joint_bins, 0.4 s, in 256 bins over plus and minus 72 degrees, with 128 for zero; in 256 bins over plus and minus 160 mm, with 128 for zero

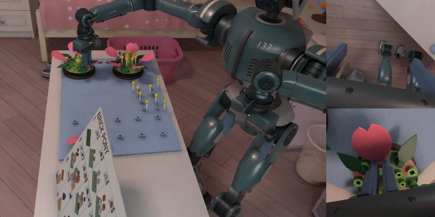R joints 78 82 -86 78 -90 82 -112, 404 -574 67, 0 0 -100, 95 31 0, 8. L joints 120 56 -101 109 -70 98 -127, 409 252 257, 0 0 -100, 0 -100 0, 110. Torso joints 357. Base. Camera 1037 584 858, -55 -57 -61, -77 63 10

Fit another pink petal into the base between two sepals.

128 128 128 128 128 128 128 53 128 128 128 128 128 128 128 255 128 128 128 128
